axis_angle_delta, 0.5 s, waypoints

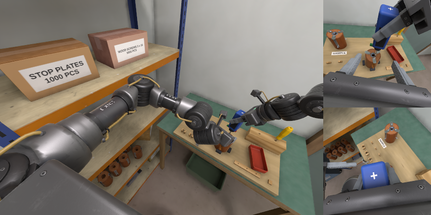R 641 -132 300, 31 49 -82, 85 -53 0, 42. L 567 -99 267, 70 -44 -56, -53 -85 0, 82. Base. Camera 126 34 740, 68 31 -67, 41 -91 0

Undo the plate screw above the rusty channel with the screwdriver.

right position: 0.0 0.2 -0.8; rotation: 0.73 -0.68 -0.05 0.3; gripper: 3.2
left position: 0.0 0.0 0.0; rotation: 0.55 0.37 0.75 0.1
base: 0.0 0.0 0.0
